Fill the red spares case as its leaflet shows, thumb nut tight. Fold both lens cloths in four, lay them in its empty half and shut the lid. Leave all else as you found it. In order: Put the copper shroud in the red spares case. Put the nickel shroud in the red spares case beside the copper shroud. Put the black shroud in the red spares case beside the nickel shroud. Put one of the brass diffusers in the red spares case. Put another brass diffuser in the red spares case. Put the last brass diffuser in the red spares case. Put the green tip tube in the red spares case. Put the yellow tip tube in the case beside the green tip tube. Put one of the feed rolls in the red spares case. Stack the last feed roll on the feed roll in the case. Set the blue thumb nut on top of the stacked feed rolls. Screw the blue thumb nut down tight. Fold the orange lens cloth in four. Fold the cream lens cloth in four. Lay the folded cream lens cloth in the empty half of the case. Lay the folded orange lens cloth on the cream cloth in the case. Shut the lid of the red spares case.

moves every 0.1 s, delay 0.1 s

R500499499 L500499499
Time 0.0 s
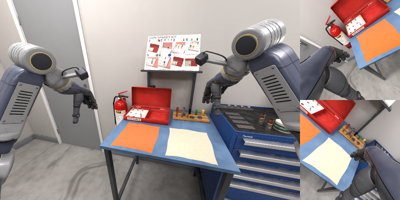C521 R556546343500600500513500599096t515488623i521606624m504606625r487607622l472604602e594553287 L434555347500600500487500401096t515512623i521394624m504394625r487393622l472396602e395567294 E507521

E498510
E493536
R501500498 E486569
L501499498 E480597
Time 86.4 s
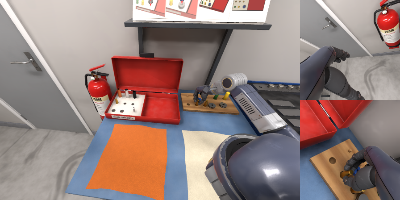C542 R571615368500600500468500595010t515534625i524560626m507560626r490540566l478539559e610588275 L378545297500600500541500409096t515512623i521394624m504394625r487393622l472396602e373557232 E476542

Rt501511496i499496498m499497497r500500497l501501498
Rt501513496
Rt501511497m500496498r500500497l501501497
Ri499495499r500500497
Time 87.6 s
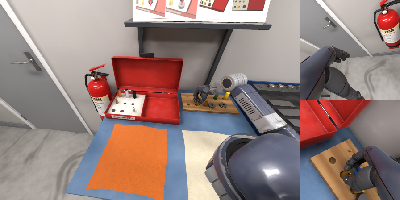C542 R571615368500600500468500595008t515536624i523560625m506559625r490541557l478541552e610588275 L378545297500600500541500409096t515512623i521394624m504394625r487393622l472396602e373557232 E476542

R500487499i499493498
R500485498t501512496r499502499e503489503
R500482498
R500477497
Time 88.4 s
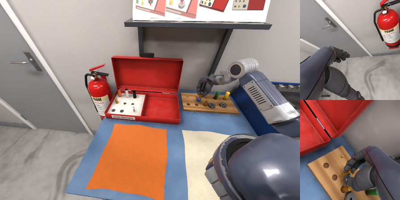C542 R571599367500600500469500595007t515536624i523559625m506558625r490543556l478542551e612579278 L378545297500600500541500409096t515512623i521394624m504394625r487393622l472396602e373557232 E476542

R470494498500513500500
R466497499500514500500
R466497499500514500500
R466497498500514500500e491485525
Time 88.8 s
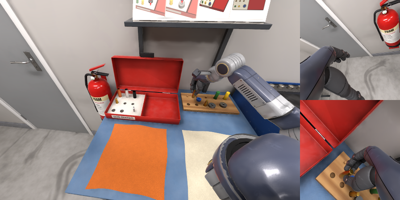C542 R559596366500600500486500599008t515536624i523559625m506558625r490543556l478542551e611574283 L378545297500600500541500409096t515512623i521394624m504394625r487393622l472396602e373557232 E476542

R466497498500515500500e488482528
R466497498500515500500
R463497498500512500500
R457498500500506500500
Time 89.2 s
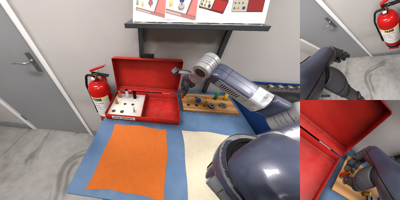C542 R541596366500600500510500600008t515536624i523559625m506558625r490543556l478542551e603567299 L378546297500600500541500409096t515512623i521394624m504394625r487393622l472396602e373558232 E476542

R452499501e471489537
R450499501e468488535
R449499500e464491534
R449499500e460492532
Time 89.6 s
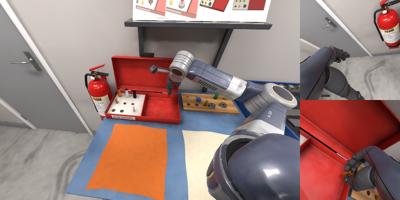C542 R523595366501600500511500599007t515536624i523559625m506558625r490543556l478542551e594562310 L378545297500600500541500409096t515512623i521394624m504394625r487393622l472396602e373557232 E476542

R449499501e458492529
R450499501e455494526
R450499501e453496523
R450499501e453497519
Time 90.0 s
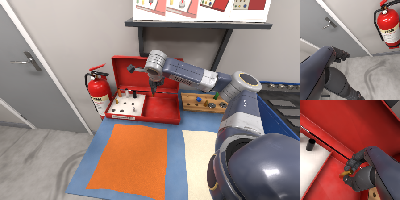C542 R500595367501600500511500599007t515536624i523559625m506558625r490543556l478542551e576559323 L379545297500600500541500409096t515512623i521394624m504394625r487393622l472396602e373557232 E476542

R450499501e452495515
R450499500e452495511
R455501500e455499508
R470506500e471502504
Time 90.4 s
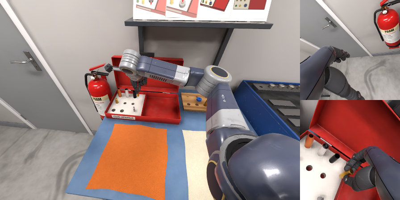C542 R478595368501600499511500599007t515536624i523559625m506558625r490543556l478542551e555556330 L379545297500600500541500409096t515512623i521394624m504394625r487393622l472396602e373557232 E476542

R484510500501500501500
R489512500
R488512500
R487512500
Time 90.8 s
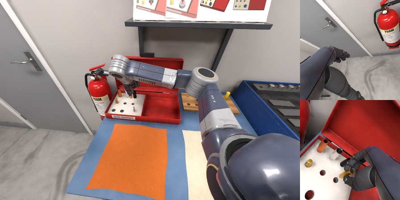C542 R470600368500600500511500599007t515536624i523559625m506558625r490543556l478542551e545559331 L379545297500600500541500409096t515512623i521394624m504394625r487393622l472396602e373557232 E476542

R487511499
R488511499
R488511500
R488512500
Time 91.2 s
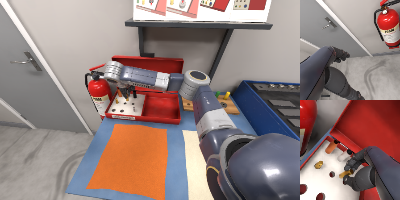C542 R463606368500600500511500599007t515536624i523559625m506558625r490543556l478542551e539562331 L379545297500600500541500409096t515512623i521394624m504394625r487393622l472396602e373557232 E476542

R489510499
hold
R500500499
hold
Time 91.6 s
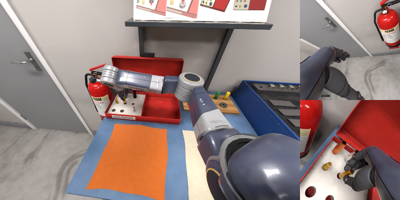C542 R460608368500600500511500599007t515536624i523559625m506558625r490543556l478542551e536564331 L379545297500600500541500409096t515512623i521394624m504394625r487393622l472396602e374557232 E476542

hold
R501499500
hold
R500501500
R500503501
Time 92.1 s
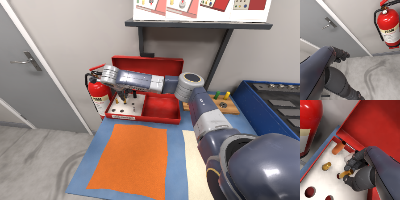C542 R460608368500600500511500599007t515536624i523559625m506558625r490543556l478542551e536564331 L379545297500600500541500409096t515512623i521394624m504394625r487393622l472396602e373557232 E476542

R501504501
R501504500
R501504499t500512496i499493498
R501504499e499499500
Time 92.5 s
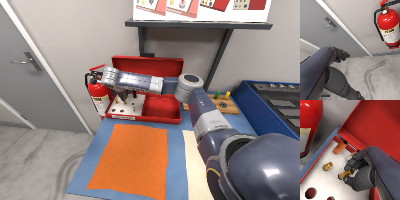C542 R460611369500600500511500599007t515536624i523559625m506558625r490543556l478542551e535565331 L379545297500600500541500409096t515512623i521394624m504394625r487393622l472396602e373557232 E476542

R501504499
R502504500
R502505499
R501504499
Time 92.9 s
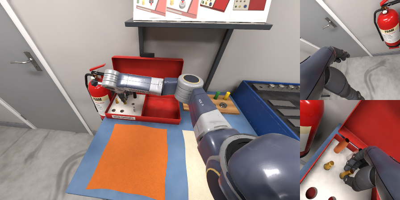C542 R460613369500600500511500599007t515536624i524559625m506558625r490543556l478542551e535565331 L379545297500600500541500409096t515512623i521394624m504394625r487393622l472396602e373557232 E476542

R501504499
R501505500
R501505500
R501504499
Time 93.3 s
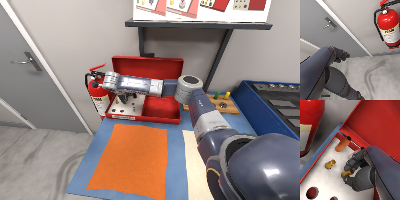C542 R460615369500600500511500599007t515536624i524559625m506558625r490543556l478542551e536566331 L379545297500600500541500409096t515512623i521394624m504394625r487393622l472396602e373557232 E476542

R501502499
hold
hold
Rt501510497i499494498m500495498
Rt500504499i500498499m500498499
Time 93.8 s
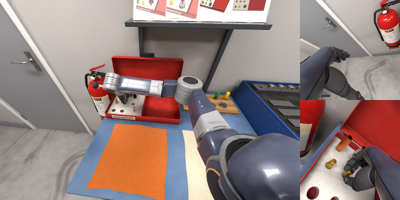C542 R460616369500600500511500599007t514536624i524559625m506558625r490543556l478542551e535567331 L379545297500600500541500409096t515512623i521394624m504394625r487393622l472396602e373557232 E476542

Rt500499500i500501500m500501500
Rt500498500i500502500m500502500
Rt500497500i500503500m500503500
Rt500497500i500504500m500504500
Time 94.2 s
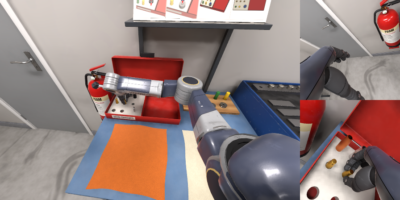C542 R460616369500600500511500599012t514533624i524561625m507560625r490543556l478542551e535567331 L379545297500600500541500409096t515512623i521394624m504394625r487393622l472396602e373557232 E476542

Rt500495500i500505500m500506500r500500503l501498502
Rr500499504l500499503
Rt501497500r501497505l501498506
Rr500498505l500500504
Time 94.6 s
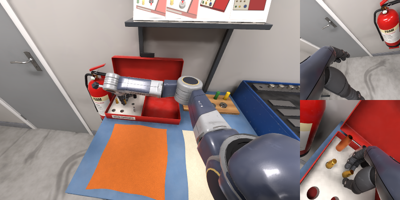C542 R460616369500600500511500599022t514528624i524566625m507566625r490541560l478540554e535567331 L379545297500600500541500409096t515512623i521394624m504394625r487393622l472396602e373557232 E476542

Rr500500504l500500502
Rr500501503l500500502
Rr500500502
Rr500500502
Rl500500501
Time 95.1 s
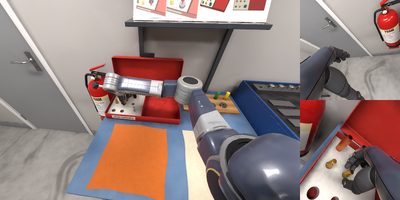C542 R460616369500600500511500599023t515528624i524566625m507566625r490541565l478540558e535567331 L379545297500600500541500409096t515512623i521394624m504394625r487393622l472396602e373557232 E476542

Rr500500501
R501493499
R501484499l501499501
R501479499
R501478499
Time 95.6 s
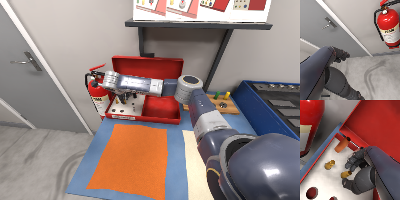C542 R460612369500600500511500599023t515528624i524566625m507566625r490541566l478539559e535565331 L379545297500600500541500409096t515512623i521394624m504394625r487393622l472396602e373557232 E476542

R501478500e497487500 Le500500500
R502479499t500497500i500503500m500503500e497487500
R509480497t500496500e506490500
R518482494e516491500
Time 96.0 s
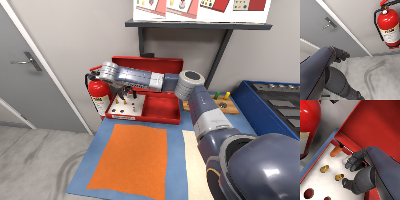C542 R460604369500600500511500599024t515527624i524566625m507567625r490541566l479539560e535561331 L379546297500600500541500409096t515512623i521394624m504394625r487393622l472396602e373558231 E476542

R524482493e520492500
R525482492
R534488493499501500500
R547496496499502500500
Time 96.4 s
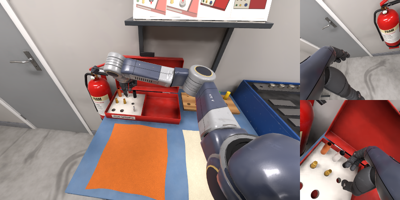C542 R468595366500600500511500599030t515524624i524569625m507569625r490541566l479539560e543556331 L379544297500600500540500409096t515512623i521394624m504394625r487393622l472396602e373556232 E476542

R553499498500502500500e548502493
R555500498500503500500e549501489
R554500497
R554500497499502499500
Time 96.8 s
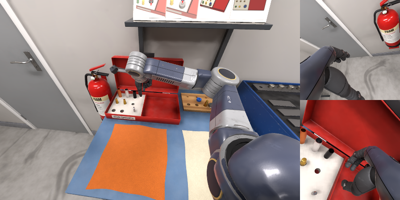C542 R490595365500600501514500599030t515524624i524569625m507569625r490541566l479539560e563558328 L379545297500600500541500409096t515512623i521394624m504394625r487393622l472396602e373557231 E476542

R554499497500503499500e545506479
R553499497500503500500e544503475
R553500497
R553500497499502500500
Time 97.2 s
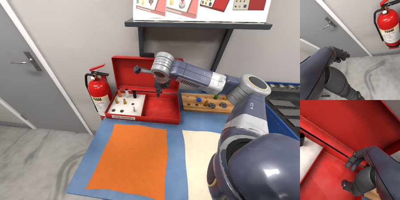C542 R513595364500600500518500598030t515524624i524569625m507569625r490541566l479539560e584560319 L379545297500600500541500409096t515512623i521394624m504394625r487393622l472396602e373557232 E476542

R553500497500503500500
R553500497e533506464
R550501499500501499500
R546502500
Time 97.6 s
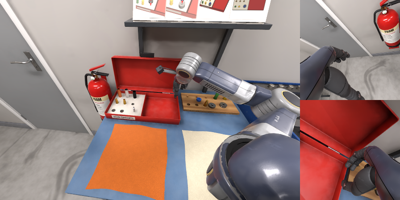C542 R536595363500600500521500598030t515524624i524569625m507569625r490541566l479539560e600564304 L378545297500600500541500409096t515512623i521394624m504394625r487393622l472396602e373557232 E476542

R544503501
R544504501e516509470
R544504501e514507470
R544503501e512507471
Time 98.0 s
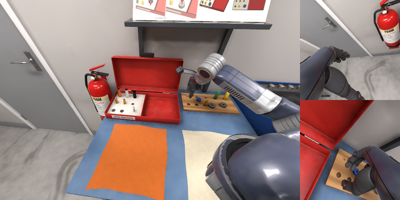C542 R556596364500600500521500598030t515524624i524569625m507569625r490541566l479539560e609568290 L378545297500600500541500409096t515512623i521394624m504394625r487393622l472396602e373557232 E476542

R543503501e509508474
R542505501e507508477
R533508502
R522514502
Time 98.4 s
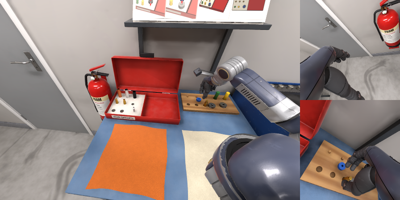C542 R575599365500600500521500598030t515524624i524569625m507569625r490541566l479539560e613572278 L378545297500600500541500409096t515512623i521394624m504394625r487393622l472396602e373557232 E476542

R515517502
R513518501
R509516500
R504513499
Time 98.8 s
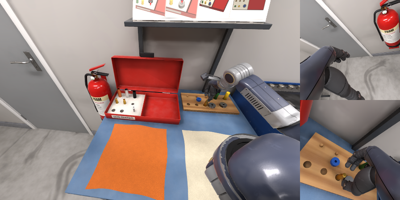C542 R583607366500600500521500598030t515524624i524569625m507569625r490541566l479539560e613578273 L378545297500600500541500409096t515512623i521394624m504394625r487393622l472396602e373557232 E476542

R500512499
R499512499
R500512499e499505498
R500512499e499503499
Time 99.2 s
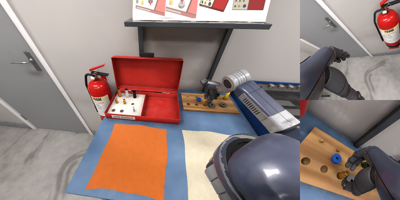C542 R584612366500600500521500598030t515524624i524569625m507569625r490541566l479539560e613581272 L378545297500600500541500409096t515512623i521394624m504394625r487393622l472396602e373557232 E476542

R500508499
hold
hold
hold
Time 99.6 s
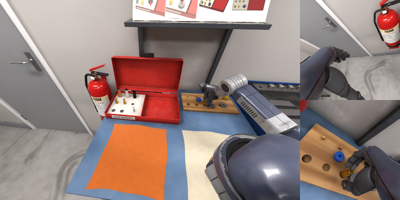C542 R584616366500600500521500598030t515524624i524569625m507569625r490541566l479539560e613582271 L378545297500600500541500409096t515512623i521394624m504394625r487393622l472396602e373557232 E476542

hold
Rt500503500i500498500m500498500
Rt500505500i500495500m500495500
Rt500505500
Rt500505500i500495500m500495500
Rt500504500i500495500m500495500
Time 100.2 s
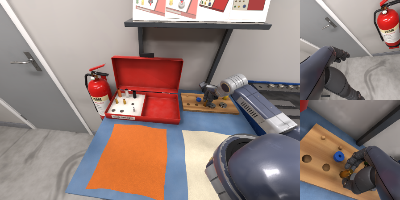C542 R584615366500600500521500598020t515529624i524564625m507565625r490541566l479539560e613582271 L378545297500600500541500409096t515512623i521394624m504394625r487393622l472396602e373557232 E476542

Rt500504500i500495500m500495500
Rt500504500i500495500m500495500
Rt500504500i499495500m500495500
Rt500499500i499500500m500495500
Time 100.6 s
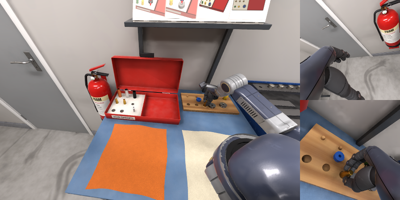C542 R584615366500600500521500598011t515533625i524559626m507559625r490541566l479539560e613582271 L378545297500600500541500409096t515512623i521394624m504394625r487393622l472396602e373557232 E476542

Rt500502499i499498499m500499499
Rt501509497i499496498m499498498r500500499l500500499
Rt501513496i499494498m499498498r500500497l501500497
Rt501511497m500497499
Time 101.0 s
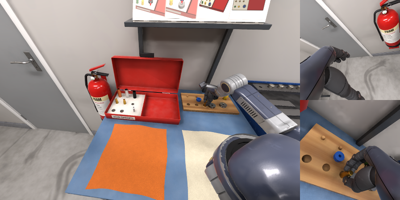C542 R584616366500600500521500598009t515533624i524558625m506557625r490541565l479539559e613582271 L378545297500600500541500409096t515512623i521394624m504394625r487393622l472396602e373557232 E476542

Rr500500497l501501497
Rm500496498r500500497l501500497
Ri499493498
Rr500500497l500500498
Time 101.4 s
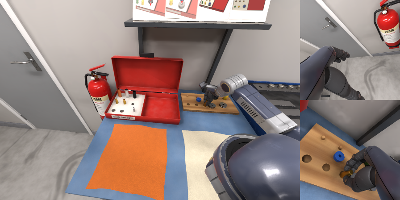C542 R584616366500600500521500598008t515535624i524559625m506557625r490540561l480539555e613582271 L378545297500600500541500409096t515512623i521394624m504394625r487393622l472396602e373557232 E476542

hold
Rr500501497l500501498
hold
R500494499
R500488499m500497499r499501498l500501499
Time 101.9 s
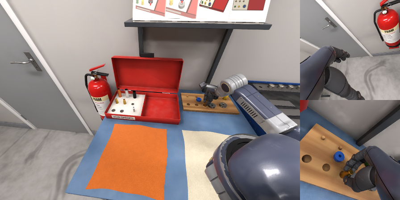C542 R584616366500600500521500598008t515534624i524558626m506557624r490541558l479540553e613582271 L378545297500600500541500409096t515512623i521394624m504394625r487393622l472396602e373557232 E476542

R500486499
R500485499
R500480498r500501499l500501499
R500475497t501510497
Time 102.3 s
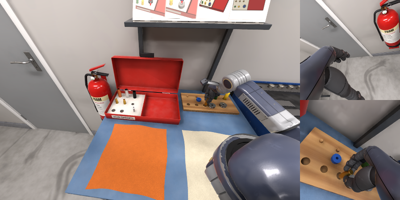C542 R584610366500600500521500598008t515535624i524558626m506557625r490542557l479541552e613580272 L378545297500600500541500409096t515512623i521394624m504394625r487393622l472396602e373557232 E476542

R499472496t501512496i498493497m500495498r500501499e502483504
R498471496t501513496i498492497e502481504
R484480497500499500500t502513496e500486509
R465491499500498500500e496491519
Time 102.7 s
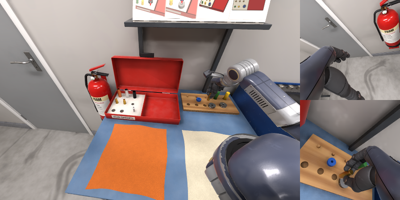C542 R583599365501600500521500598007t514535624i524558625m506557625r490543556l478542551e614573274 L378545297500600500541500409096t515512623i521394624m504394625r487393622l472396602e373557232 E476542

R454496500500497500500e493494525
R452496500500496500500e490493529
R452497500500496500500e489493530
R452497500500497501500e487492531
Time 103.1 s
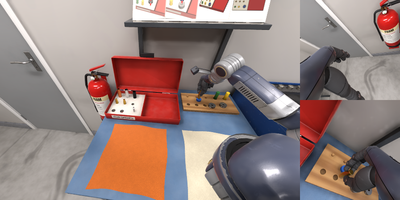C542 R563596365501600500516500599007t515535624i524558625m506557625r490543556l478542551e610569286 L378545297500600500541500409096t515512623i521394624m504394625r487393622l472396602e373557232 E476542

R453497499500497501500e484491532
R452497499500496500500e481490533
R452498500e477490535
R451498501e474491536
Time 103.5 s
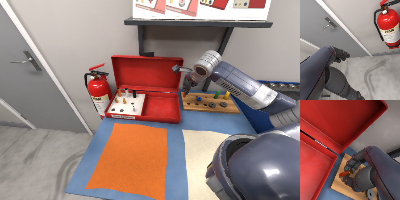C542 R545595365500600500512500599007t515535624i524558625m506557625r490543556l478542551e605565297 L378544297500600500541500409096t515512623i521394624m504394625r487393622l472396602e373556232 E476542

R450500501e470493536
R450499501e466491535
R450499500e463493533
R451499500e461494530
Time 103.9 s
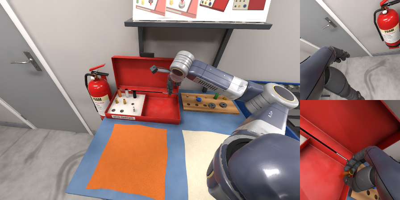C542 R520595366500600500511500599007t515535624i524558625m506557625r490543556l478542551e588561315 L379545297500600500541500409096t515512623i521394624m504394625r487393622l472396602e373557231 E476542

R451499501e459494527
R450499501e457493524
R450499501e455494521
R452499500e455495517
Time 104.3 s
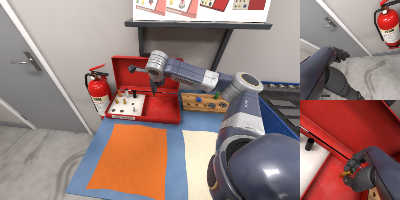C542 R501595367500600500511500599007t515535624i524558625m506557625r490543556l478542551e574559324 L379545297500600500541500409096t515512623i521394624m504394625r487393622l472396602e373557232 E476542

R463503500
R478508500
R487511499
R489512499
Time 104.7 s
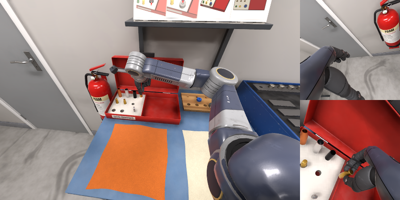C542 R485597367501600500511500599007t515535624i524558625m506557625r490543556l478542551e559558329 L379545297500600500541500409096t515512623i521394624m504394625r487393622l472396602e374557232 E476542

R488512500
R487512500
R486512499
R487511499
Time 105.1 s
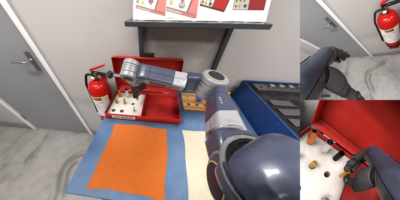C542 R479602367500600500511500599007t515535624i524558625m506557625r490543556l478542551e554561330 L379545297500600500541500409096t515512623i521394624m504394625r487393622l472396602e373557231 E476542

R487511499
R488511500
R492507499
hold
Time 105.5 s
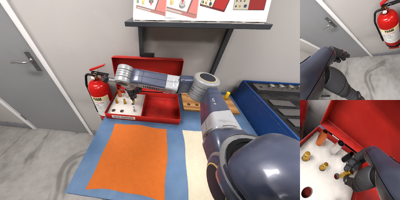C542 R473608368500600500511500599007t515535624i524558625m506557625r490543556l478542551e548564331 L379545297500600500541500409096t515512623i521394624m504394625r487393622l472396602e373557231 E476542

hold
hold
hold
R501500500
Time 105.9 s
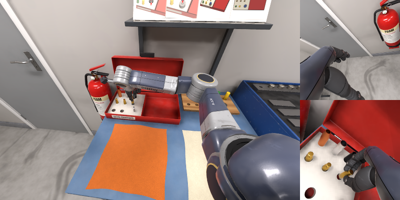C542 R472608367500600500511500599007t515535624i524558625m506557625r490543556l478542551e548564331 L379545297500600500541500409096t515512623i521394624m504394625r487393622l472396602e373557231 E476542

R501501500e500498500
R502503500
R502504499
R501505499
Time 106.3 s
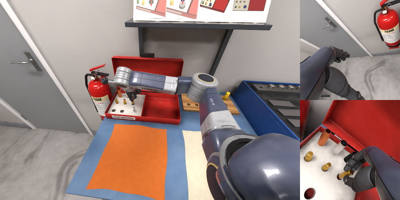C542 R472610368500600500511500599007t515535624i524558625m506557625r490543556l478542551e548564331 L379546297500600500541500409096t515512623i521394624m504394625r487393622l472396602e373557231 E476542

R501504499
R501504500
R501504500
R501504499
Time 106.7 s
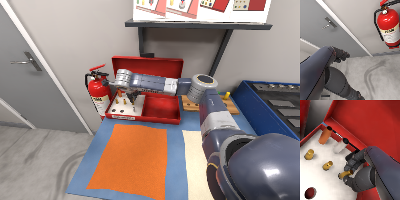C542 R472612368500600500511500599007t515535624i524558625m506557625r490543556l478542551e548565331 L379546297500600500541500409096t515512623i521394624m504394625r487393622l472396602e373557231 E476542

R501504499
R501504499
R501504499
R501505499
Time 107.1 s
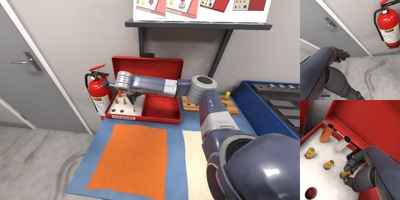C542 R472614368500600500511500599007t515535624i524558625m506557625r490543556l478542551e548567331 L379545297500600500541500409096t515512623i521394624m504394625r487393622l472396602e373557231 E476542

R501505499
R501504500
hold
R501500499
